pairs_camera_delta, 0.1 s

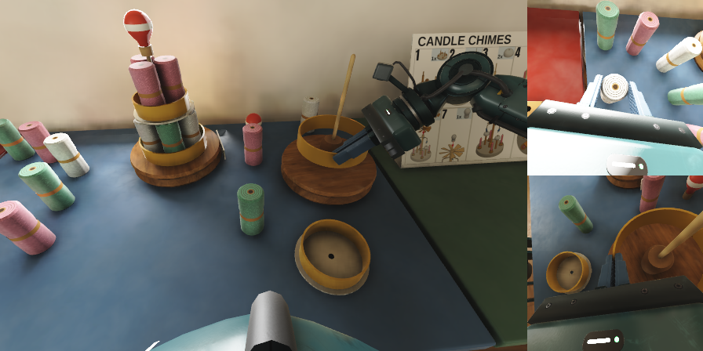R 147 -38 454, -71 50 49, 3 -68 74, 3. L -627 -18 453, 14 4 99, 98 13 -15, 44. Base. Head 1 43. Camera 393, 0 -73 -68

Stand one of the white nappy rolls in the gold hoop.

R: position x=+1 y=+14 z=+13 rotation rx=+0.1 ry=+0.1 rz=+0.0 grip=-3 | L: rotation rx=+0.0 ry=+0.0 rz=-0.1 grip=-3 | base forward=+0 left=+0 turn_left=+0.0
